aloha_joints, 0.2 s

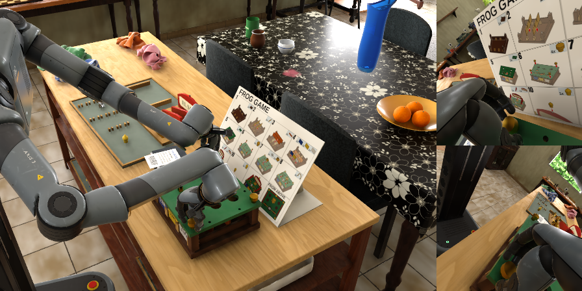R joints 27 56 -29 88 98 -90 -92, 495 -299 133, 0 0 -100, -40 92 0, 32, tips 16 22 124, 26 71 125, 6 71 125, -13 40 67. L joints 56 -6 -54 43 10 -98 116, 636 -12 133, 0 0 -100, -45 -89 0, 32, tips 17 -23 123, 26 -72 124, 6 -71 125, -13 -40 67. Torso joints 768. Base. Camera 327 -1125 983, 23 78 -58, 96 -29 -1
[0.981, -0.102, -0.938, 0.757, 0.178, -1.705, 2.026, 0.34, 0.017, -0.023, 0.123, 0.026, -0.072, 0.124, 0.006, -0.071, 0.125, -0.013, -0.040, 0.067, 0.466, 0.979, -0.511, 1.537, 1.715, -1.572, -1.604, 0.34, 0.016, 0.022, 0.124, 0.026, 0.071, 0.125, 0.006, 0.071, 0.125, -0.013, 0.040, 0.067, 0.768, 0.000, 0.000, 0.000]

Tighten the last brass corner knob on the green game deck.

[0.983, -0.105, -0.940, 0.756, 0.177, -1.709, 2.024, 0.34, 0.017, -0.023, 0.123, 0.026, -0.072, 0.124, 0.006, -0.072, 0.125, -0.013, -0.040, 0.067, 0.581, 0.922, -0.598, 1.437, 1.693, -1.756, -1.863, 0.34, 0.016, 0.023, 0.124, 0.026, 0.071, 0.125, 0.006, 0.072, 0.125, -0.013, 0.041, 0.066, 0.768, 0.000, 0.000, 0.001]
